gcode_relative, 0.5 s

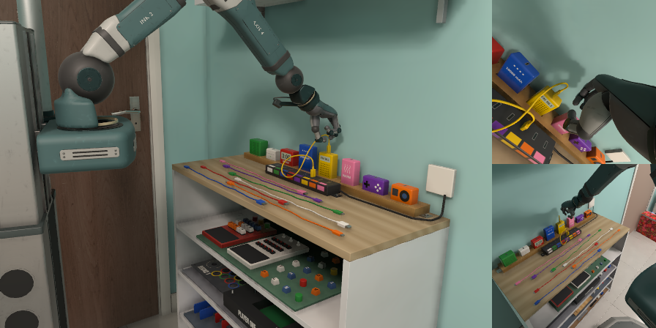R 714 88 139, 20 -10 -98, 95 28 16, 5, tips 17 33 106, 18 62 108, 7 43 74. Base. Camera 89 -1000 376, 31 92 -24, 95 -32 1

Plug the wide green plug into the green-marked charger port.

G91 G1 X-5.3 Y-2.9 Z3.6 A-0.4 B-0.2 C-0.1 S4.6
